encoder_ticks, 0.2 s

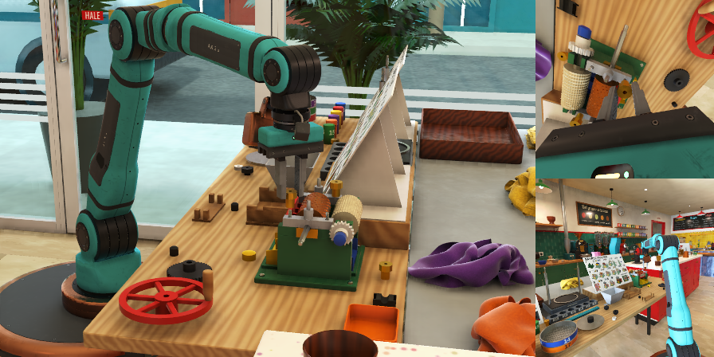R joints 45 18 78 0 84 -167, 614 -545 958, 0 0 -100, -84 -54 -1, 25. Base. Camera 762 -1933 1414, -13 95 -30, 99 14 1
2556,2247,2936,2052,3006,145,25,0,0,2048

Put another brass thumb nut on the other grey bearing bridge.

2556,2247,2954,2052,2988,145,0,0,0,2048
